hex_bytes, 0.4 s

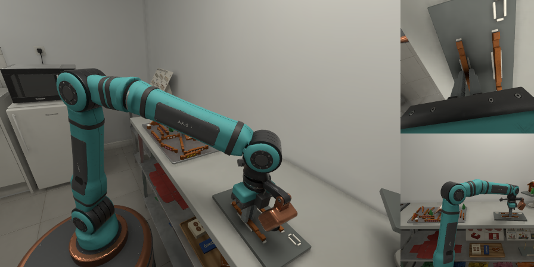R 162 436 378, 0 100 1, 89 -1 45, 11. Camera 473, 2 42 91, 100 -5 0

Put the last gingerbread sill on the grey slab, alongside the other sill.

7FA803830800800800FFF
